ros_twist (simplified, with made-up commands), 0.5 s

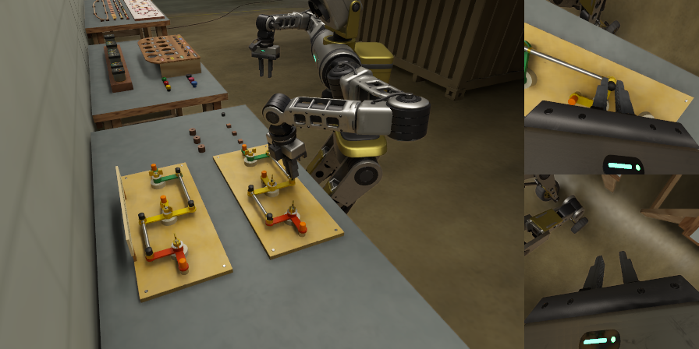R 280 -321 962, 0 0 -100, 91 -41 0, 28. L 203 373 928, -21 -14 -97, -56 83 0, 14. Base. Camera 270 1192 1496, 2 -82 -58, -100 -1 -1

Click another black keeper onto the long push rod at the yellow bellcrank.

right_twist: {linear: {x: 0.000, y: 0.000, z: 0.000}, angular: {x: 0.00, y: 0.00, z: 0.00}}
right_gripper: {position: 0.028}
left_twist: {linear: {x: -0.001, y: -0.001, z: -0.022}, angular: {x: 0.00, y: 0.00, z: 0.00}}
left_gripper: {position: 0.007}
cmd_vel: {linear: {x: 0.000, y: 0.000}, angular: {z: 0.000}}
